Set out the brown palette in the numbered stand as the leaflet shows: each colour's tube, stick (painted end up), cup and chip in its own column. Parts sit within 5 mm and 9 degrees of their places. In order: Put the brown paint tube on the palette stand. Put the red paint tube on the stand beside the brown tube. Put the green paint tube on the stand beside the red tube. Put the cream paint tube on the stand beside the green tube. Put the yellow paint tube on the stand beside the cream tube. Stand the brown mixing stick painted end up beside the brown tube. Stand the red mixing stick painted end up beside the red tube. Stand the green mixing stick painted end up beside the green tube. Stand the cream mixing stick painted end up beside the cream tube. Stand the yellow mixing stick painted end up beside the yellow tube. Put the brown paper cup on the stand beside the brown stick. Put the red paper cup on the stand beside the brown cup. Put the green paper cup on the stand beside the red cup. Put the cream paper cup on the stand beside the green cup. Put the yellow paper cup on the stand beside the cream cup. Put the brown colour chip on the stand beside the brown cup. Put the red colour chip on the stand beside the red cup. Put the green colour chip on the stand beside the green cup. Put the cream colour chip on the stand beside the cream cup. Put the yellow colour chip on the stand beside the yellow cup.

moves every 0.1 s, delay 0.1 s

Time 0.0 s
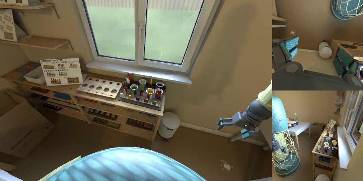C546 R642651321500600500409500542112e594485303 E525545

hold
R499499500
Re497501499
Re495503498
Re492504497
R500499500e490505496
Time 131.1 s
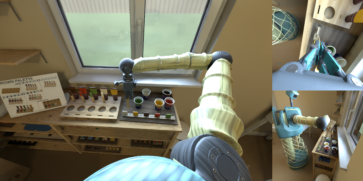C542 R488623382500600501507499600001e609561383 E463542

R460499533500499500500
R459512533500498500500
R460518532
R462522531501499501500
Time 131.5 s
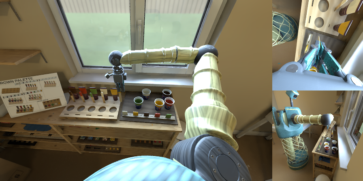C542 R472621395501600499506501600001e592558391 E463542

R465524528e465507512
R475524521e473511509
R485523512
R494518505
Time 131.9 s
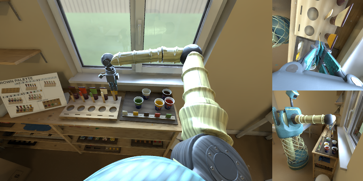C542 R458630406501600499505501600001e577559396 E463542

R499514501
R500509500501499500500
R500506499
R500503499500500500500
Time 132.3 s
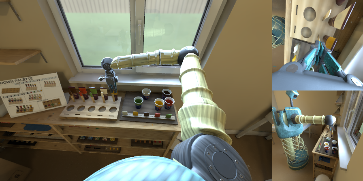C542 R456637408500600500505500600001e575562397 E463542

hold
hold
hold
hold
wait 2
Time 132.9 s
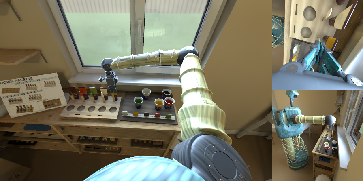C542 R457638408500600500505500600001e575562397 E463542

R499501499
R499503499
R500504499
R500505499
R500505499500499500500
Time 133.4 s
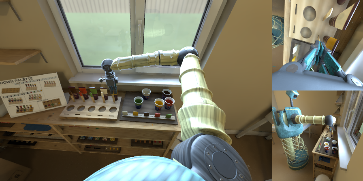C542 R456639407500600500505500600001e575562397 E463542

R500505499
R500505499
R500505500
R500505500
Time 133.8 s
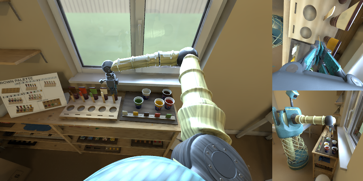C542 R457642407500600500504500600001e575563397 E463542

R500505500
R499505499
R499505499
R500505499
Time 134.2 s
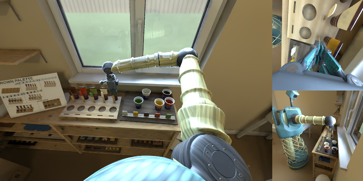C542 R456644407500600500504500600001e575564397 E463542

R500505500
R500505500
R500505499
R500504499
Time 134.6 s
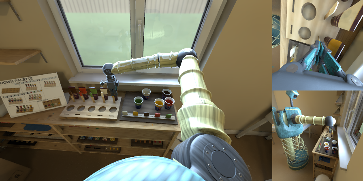C542 R457646407500600500504500600001e574565397 E463542

hold
hold
hold
R499500499500500500516
hold
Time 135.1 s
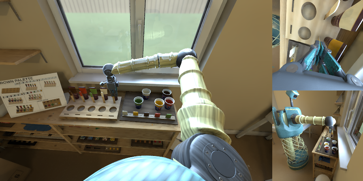C542 R457647407500600500504500600001e574565397 E463542

hold
R500499500
R500495500
R500487500
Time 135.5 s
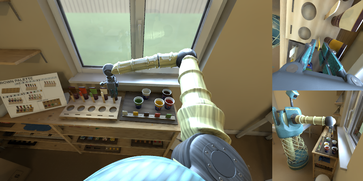C542 R457647407500600500504500600022e574565397 E463542

R500478499
R502472499e504492498
R510472502e512494496
R526480505
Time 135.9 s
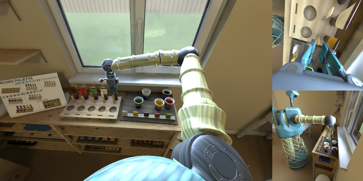C542 R457637408500600500504500600022e576562397 E463542

R538488507
R542494507
R538498506500497500500
R529500505500491499500
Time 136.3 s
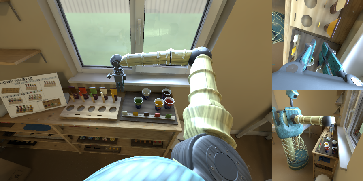C542 R473633410500600500503500600022e589561392 E463542

R524500504500485499540
R523501504500482499540
R525501504500481500540
R527501505500481500540
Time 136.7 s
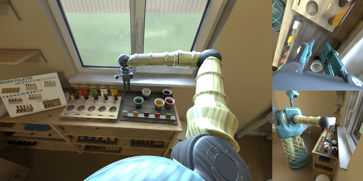C542 R484633413500600501481499598046e601563388 E463542

R529502505500481499540e526508487
R532503506500481499500e526511486
R535503506499481500500
R538503506499481500500
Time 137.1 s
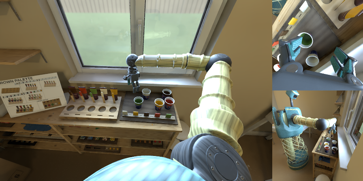C542 R498634416500600501453500588098e612566382 E463542

R541504507500481499500
R544505508500481499500
R545505508500481500500
R544505508500481500500
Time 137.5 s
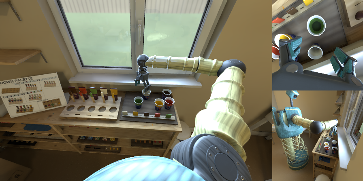C542 R516636419500600500430500571098e625570373 E463542

R541505507500481499500
R537506506500482499500
R535506506500482500500
R533505506500481500500
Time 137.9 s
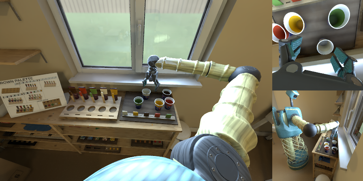C542 R534639422500600500413500549098e637573362 E463542

R530504505500481499500
R527504505501481499500
R525504505501481500500
R523504503500482500500
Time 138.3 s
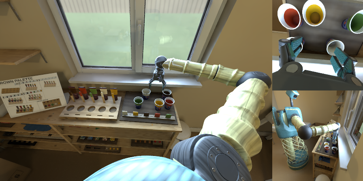C542 R547641425500600501402500521098e643576354 E463542

R525505503500486499500
R531508505500493499500
R537511507500498500500
R539515507
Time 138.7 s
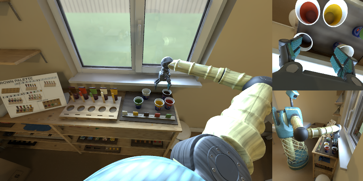C542 R557644427500600500400500504098e649579348 E463542

R533517505
R520516503
R507512501
R501507499
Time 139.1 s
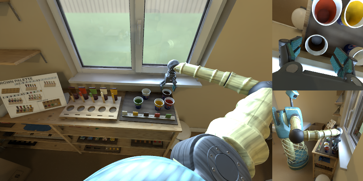C542 R570652429499600500400499504098e652581341 E463542

R499503498
hold
hold
hold
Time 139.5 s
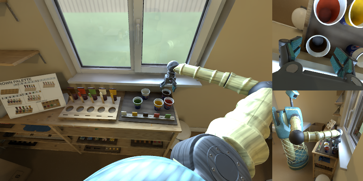C542 R569654428499600500400499504098e650581339 E463542

hold
hold
hold
hold
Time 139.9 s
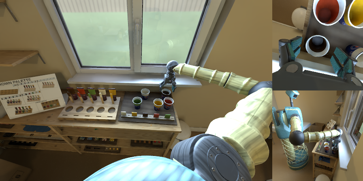C543 R567653427500600500400500504098e649581338 E463542

hold
hold
hold
R499501499
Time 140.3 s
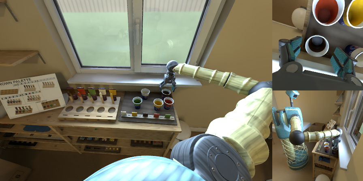C543 R567653427500600500400500504098e649581339 E463542

R499502499
hold
hold
hold
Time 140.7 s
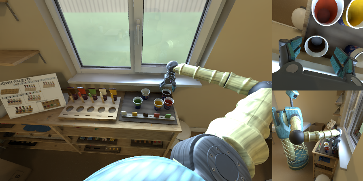C542 R568653427500600500400500504098e650581340 E463542

R502507501500500500493
R503512501
R502516501
R501517500
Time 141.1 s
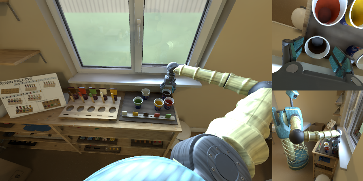C542 R570656429500600500400500505091e651581341 E463542

R501514500
R500509500
R500503500500500500500
hold
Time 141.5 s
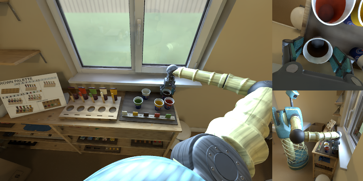C542 R571662429500600500400500504091e651581342 E463542

hold
R498500499500500500480
hold
hold
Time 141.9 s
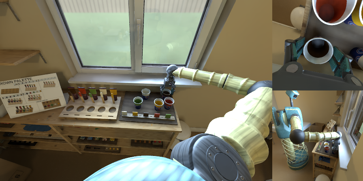C542 R570662429500600500400500504085e651581341 E463542

hold
hold
hold
hold
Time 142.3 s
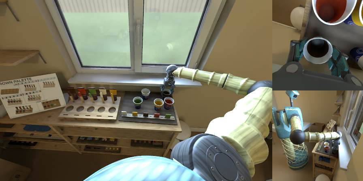C542 R569662428500600500400500504071e650581341 E463542

hold
R498499498500500499497
R498499498500500499496
R499499499500500500490
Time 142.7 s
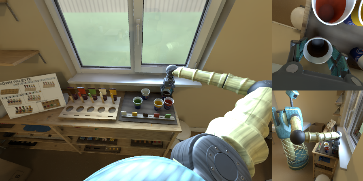C542 R569662428500600500400500504070e649581341 E463542

R499499499500500500510
R499500499
hold
R499501499500500500493
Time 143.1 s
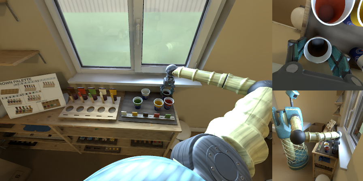C542 R569661428500600500400500504078e649581341 E463542

hold
hold
R500500500
hold
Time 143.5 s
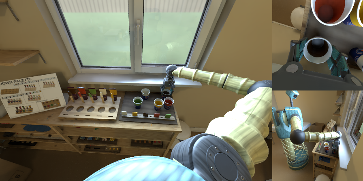C542 R569661428500600500400500504071e650581341 E463542

R500494499
R499485499
R498471499
R497459499
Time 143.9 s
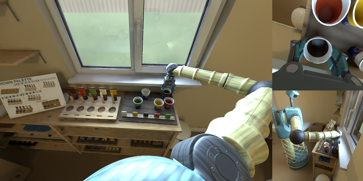C542 R569657428500600500400500504071e650581341 E463542

R494450499
R490447498
R484447497
R477449496
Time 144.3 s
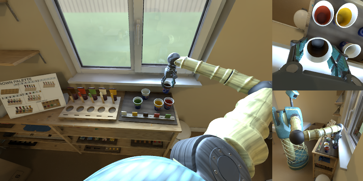C542 R566635427500600500400500504071e650581340 E463542

R468456494500502500500
R459465492500506500500
R451478491499508499500
R445490491499508499500
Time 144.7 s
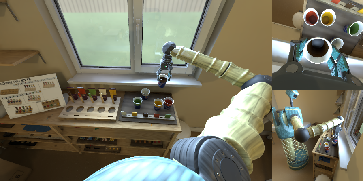C542 R552618424500600501401500510071e644578347 E463542

R443498491500507500500
R444500491500507501500
R445500490500507501500
R446501491500506500500
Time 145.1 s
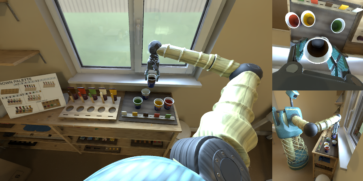C542 R529616421501600500402501521071e634570361 E463542

R446502492500506501500e469491526
R447502493500507501500
R448502493499507501500
R448501493500506501500
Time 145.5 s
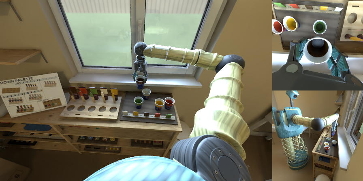C542 R507616419501600500405501531071e622564375 E463542

R446500492500506501500
R444498490500506501500
R443498489500507501500e456490521
R444498490501507501500e453493520
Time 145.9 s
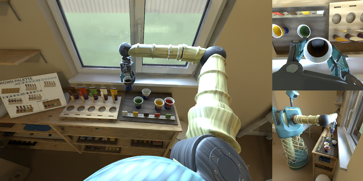C542 R483617414501600499408501540071e603558386 E463542

R446499491501506501500
R446500492500506501500
R445500491500506500500
R444499490500506500500
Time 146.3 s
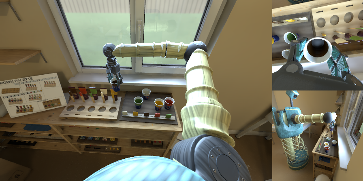C542 R460616411501600499413501549071e581554394 E463542

R444499490501507501500e447496510
R445499490501507501500
R445500491500506501500
R445499491500506501500
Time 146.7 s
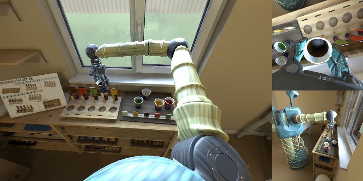C542 R439617407501600499417501556071e558552398 E463542

R445499490501507501500
R445500490501508501500
R445503491501509501500e446501496
R445505491500510501500e447504494
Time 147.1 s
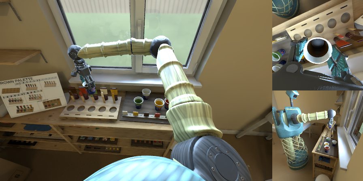C542 R412617402501600499425501566071e535549398 E463542

R445508491500511501500e447505492
R446509491501513501500e447506490
R448514491501510500500
R449519492
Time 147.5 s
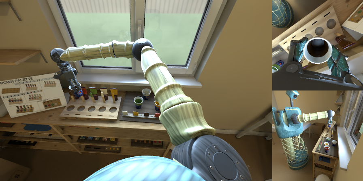C542 R388620398500600499438501578071e511551395 E463542

R452525493501501501500
R456532493
R464538494
R472544496
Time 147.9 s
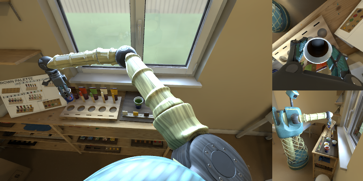C542 R368632395501600499439501579071e489558388 E463542

R482543498
R491537500
R498526501
R500517501
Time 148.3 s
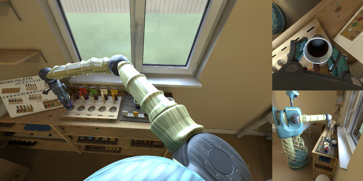C542 R361649393500600499439501579071e479568384 E463542

R501510500
R500506500
hold
R500501500
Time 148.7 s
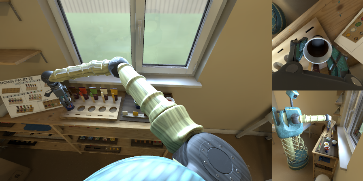C542 R361653394500600500439500579071e479571384 E463542

hold
hold
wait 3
R502499501
hold
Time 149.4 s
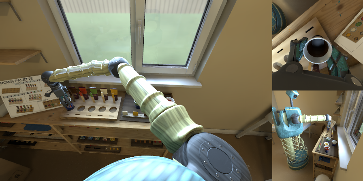C542 R361654394500600500439500579071e479571384 E463542

hold
hold
R500506500
R500512500
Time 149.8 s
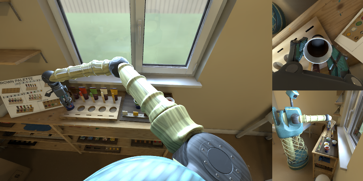C542 R361653394500600500439500579071e479571384 E463542

R500515500
R500515500
R500512499
R500507499
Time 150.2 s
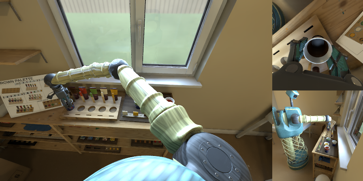C542 R361660394500600500439500579071e479574384 E463542

R500503500
hold
hold
hold
R500499500500500500513
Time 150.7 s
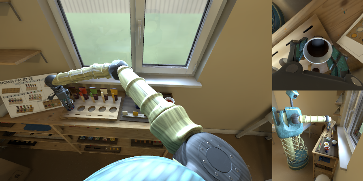C542 R361661394500600500439500579071e478575383 E463542

hold
hold
R500500499
R500495499
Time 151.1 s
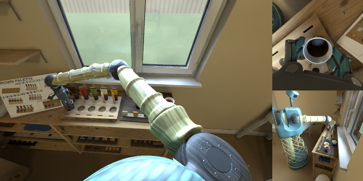C542 R361661394500600500439500579084e478575383 E463542

R500487500
R501474500
R502462499
R506454500
